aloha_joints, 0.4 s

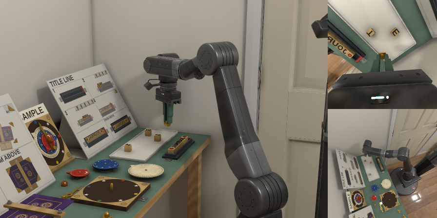R joints 40 36 57 0 87 91, 453 -418 71, 0 0 -100, 76 -66 0, 12. Torso joints 204. Base. Camera -9 1354 584, 25 -94 -25, -97 -26 0
[0.703, 0.621, 0.996, 0.001, 1.518, 1.582, 0.11, 0.204, 0.000, 0.000, 0.000]

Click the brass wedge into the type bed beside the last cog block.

[0.728, 0.440, 1.288, -0.001, 1.411, 1.039, 0.00, 0.204, 0.000, 0.000, 0.000]
